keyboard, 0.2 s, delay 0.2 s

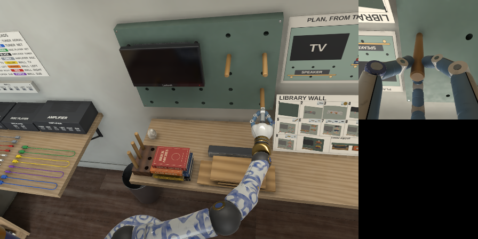R 217 886 801, 22 -4 97, -86 -49 17, 14, tips 0 -16 146, 13 7 145, -13 7 146. Base. Camera 1186, -13 73 67, 98 18 0

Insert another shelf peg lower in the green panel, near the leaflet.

> d3 w16 x14
